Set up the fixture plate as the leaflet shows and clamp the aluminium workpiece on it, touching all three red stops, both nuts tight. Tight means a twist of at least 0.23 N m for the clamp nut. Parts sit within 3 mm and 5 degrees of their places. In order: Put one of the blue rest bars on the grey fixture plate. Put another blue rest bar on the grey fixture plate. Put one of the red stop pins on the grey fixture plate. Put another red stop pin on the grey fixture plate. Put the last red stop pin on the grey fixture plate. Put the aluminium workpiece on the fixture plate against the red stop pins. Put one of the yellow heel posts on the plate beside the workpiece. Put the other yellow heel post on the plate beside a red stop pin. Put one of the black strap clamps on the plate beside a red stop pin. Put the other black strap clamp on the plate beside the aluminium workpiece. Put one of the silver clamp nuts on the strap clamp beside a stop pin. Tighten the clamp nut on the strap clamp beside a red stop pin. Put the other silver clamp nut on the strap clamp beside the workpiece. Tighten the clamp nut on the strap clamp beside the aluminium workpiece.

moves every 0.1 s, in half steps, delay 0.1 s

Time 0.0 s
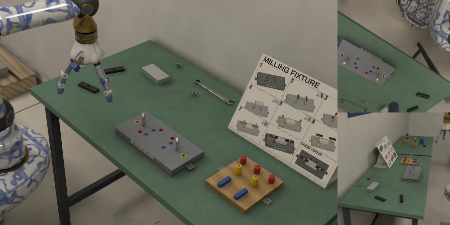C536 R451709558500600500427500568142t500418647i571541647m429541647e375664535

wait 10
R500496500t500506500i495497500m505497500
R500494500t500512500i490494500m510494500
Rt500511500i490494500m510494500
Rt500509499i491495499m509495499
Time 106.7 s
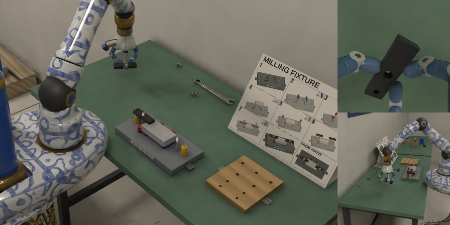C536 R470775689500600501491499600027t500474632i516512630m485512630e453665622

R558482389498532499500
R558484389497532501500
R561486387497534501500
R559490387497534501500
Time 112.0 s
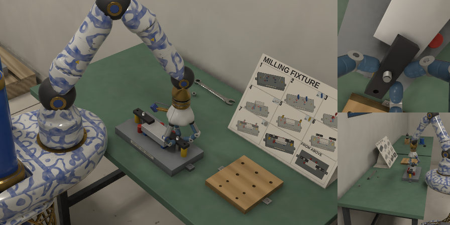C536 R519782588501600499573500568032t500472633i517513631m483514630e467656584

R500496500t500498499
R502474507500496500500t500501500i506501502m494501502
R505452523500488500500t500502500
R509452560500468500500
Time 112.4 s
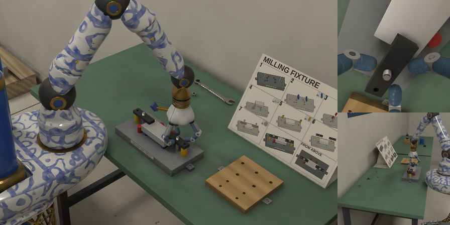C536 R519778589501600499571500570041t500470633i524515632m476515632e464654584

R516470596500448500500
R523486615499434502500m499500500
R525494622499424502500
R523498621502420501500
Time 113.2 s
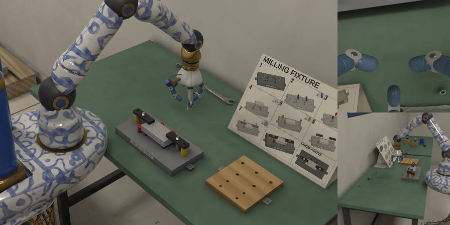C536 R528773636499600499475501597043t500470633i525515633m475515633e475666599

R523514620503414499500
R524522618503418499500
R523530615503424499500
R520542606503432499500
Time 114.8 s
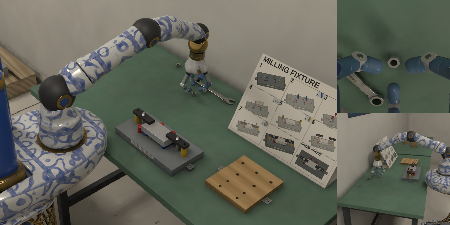C536 R537793680500600500409500541025t500480633i518510633m481511633e488700621

R500530500500514500500t500500498i496498497m504498497
R500526500t500501500i497498500m504498500
R500518500t500503501i497498501m503498501
R500510500t500504501m502499501
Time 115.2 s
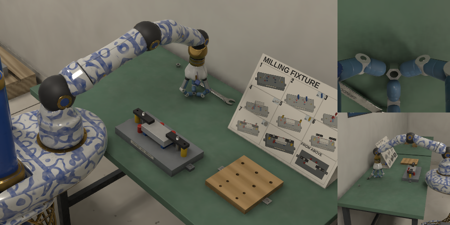C536 R537799680500600500413500549016t500483632i513508632m487508632e489704623

Rt500501499i499499499m501500499
Rt500503498i495497497m504498497
Rt500504496i492496494m507496494
R500502500t500505497i492496495m507495495
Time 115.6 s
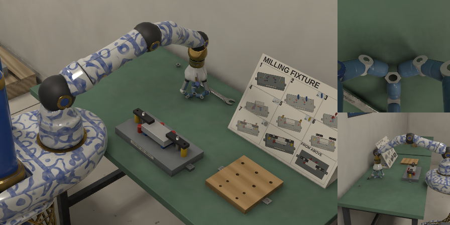C536 R536800680500600500413500549013t500484631i512507631m488507631e489704623

Rt500506497i492496495m508496495
Rt500505498m508496496
hold
hold
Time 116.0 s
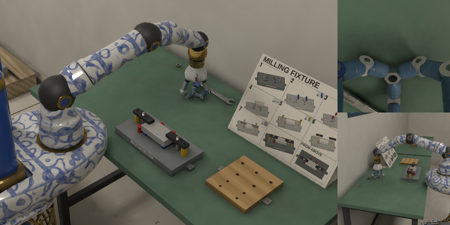C536 R537800680500600500413500549012t500485631i511507631m488507631e489704623

R497470497
R492438491500498500500
R478414472500490500500
R461408451500482500500
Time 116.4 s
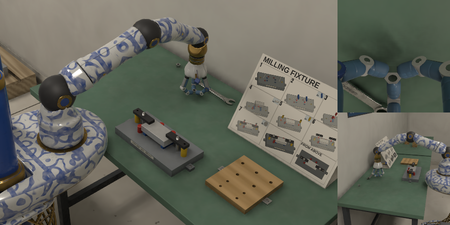C536 R535792678500600500412500547012t500485631i511507631m488507631e487694619

R445416431500478500500
R435436417499474502500
R427452408497472501500
R423462403497470501500
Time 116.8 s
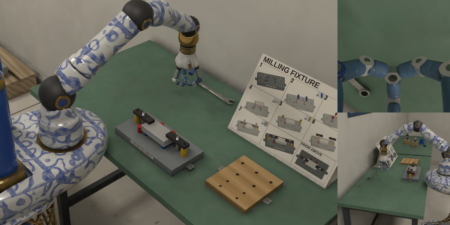C536 R523776663501600501405501531012t500485631i511507631m488507631e478670604

R423472403497470503500
R423480403497470503500
R422488400499470502500
R422492400499472502500
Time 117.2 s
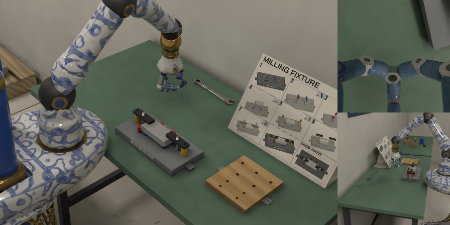C536 R506770642501600500400501510012t500485631i511507631m488507631e465656589

R426494406497474503500
R430500413497478503500
R446512434499484502500
R466518457499490502500
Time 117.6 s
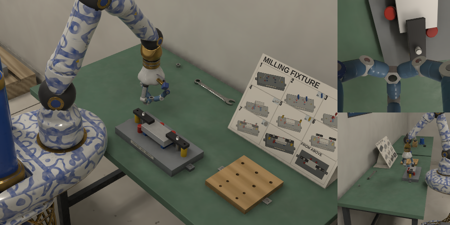C536 R491770622501600500400501492012t500485631i511507631m488507631e450648581

R485514480
hold
hold
hold
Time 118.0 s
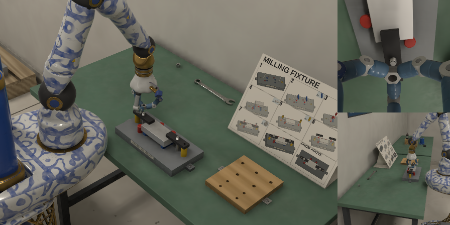C536 R488772619500600500401500489012t500485631i511507631m488507631e450648581

R500502500
R500506500
R499508502
R497510501
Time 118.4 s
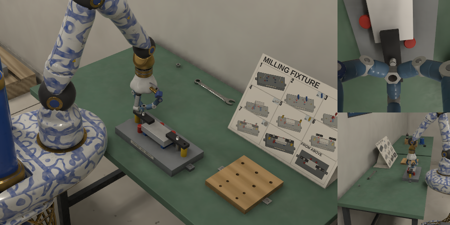C536 R488774619500600500401500489012t500485631i511507631m488507631e451649581

R498510499
R500510500
R502508501
R500508500
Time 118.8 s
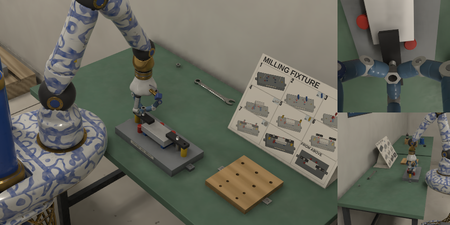C536 R488776619500600500401500490012t500485631i511507631m488507631e453649581

R500510500
R500510500
R500508500
R500506500
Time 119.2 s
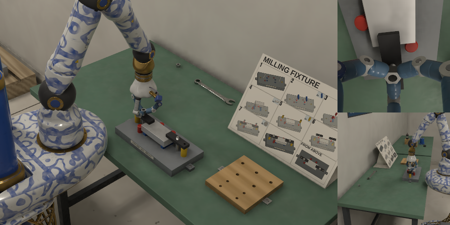C536 R488778619500600500401500489012t500485631i511507631m488507631e455650582

R500504500
R500500500
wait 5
R500500500500550500500
R500500500499598502500
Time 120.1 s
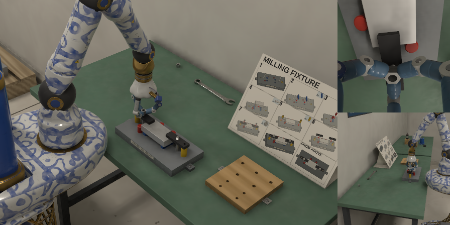C536 R488778619500600500400500504012t500485631i511507631m488507631e455650583

R500500500499616502500
R500500500500618500500
R500500500498618499500
R500500500497618501500
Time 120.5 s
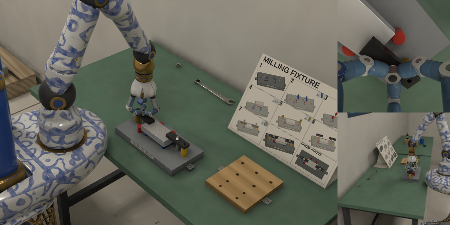C536 R488778619500600500431500573012t500485631i511507631m488507631e452650587

R500500500499618502500
R500500500500616500500
R500500500498616499500i493495496m507495495
R502500501498618499500
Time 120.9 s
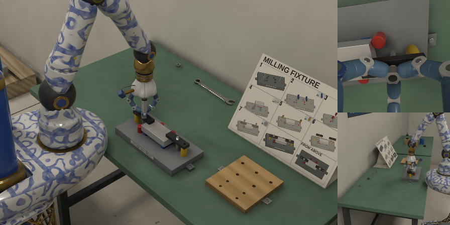C536 R488778619500600500524501597012t500485631i511507632m488507631e450650590

R502500501500618500500
R501500498500618500500
R501500498499618502500
R501502498499618502500
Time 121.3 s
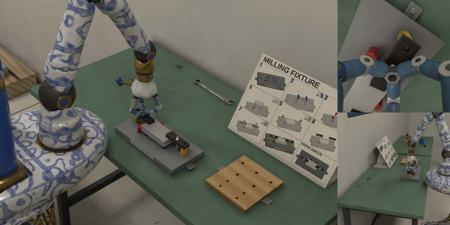C536 R488778619499600500590501543012t500485632i512506632m488507631e449650593

R501502498500616500500i494497496m506495496
R501500498498620499500t500504498
R501500498498618499500m506496496
R501500498500616500500
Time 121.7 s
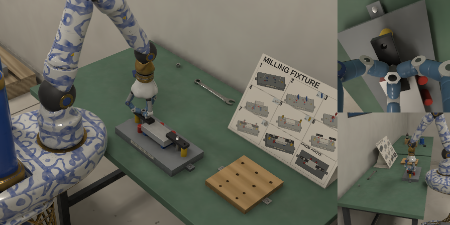C536 R488778619499600500594501467012t500484632i512506632m488506631e447650596

R499500497500618500500
R498498499498616499500
R500498500497618501500
R500498500500618500500
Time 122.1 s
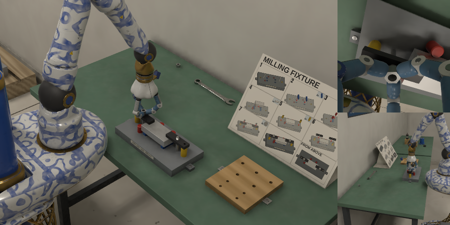C536 R488778619499600500524501403012t500484632i512506632m488507631e444650599

R500498500500618500500
R500496500498610499500
R500496500498570499500
R500498500500524500500m505496496
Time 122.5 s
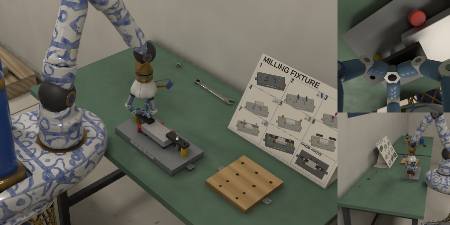C536 R488778619500600500455500411012t500484632i512506632m488507632e442650602

hold
Ri495498497
Rt500503498i496498497m503497497
R501498498500496500500t500501499i499499499m501499499
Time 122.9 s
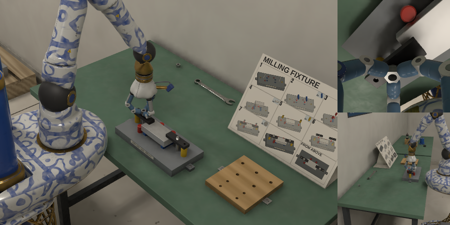C536 R488778619500600501451500413013t500484632i512507632m488507632e442650602

R501498498500488500500t500499500i501500500m499500500
R500498500500472500500t500499500i501501500m499501500
R502498501500452500500t500498500i502501500m499501500
R502498501500424500500t500498500i502501500m499501500
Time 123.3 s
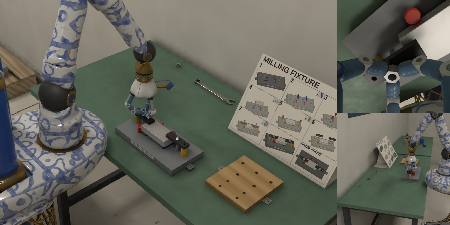C536 R488778619500600500477500403017t500482633i513508632m485508633e442650601

R502500501500400500500t500496500i503502500m497502500
R502500501502390501500t500498500m498502499
R502500501502388501500i502501500
R500498500500388500500i502501500m499501500
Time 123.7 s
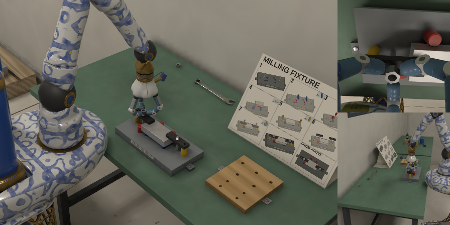C536 R488778619499600500547501412022t500479633i516509632m483509632e445650598

R500500500500388500500i502501500
R500500500502388501500
R499500502502390501500
R499500502500388500500
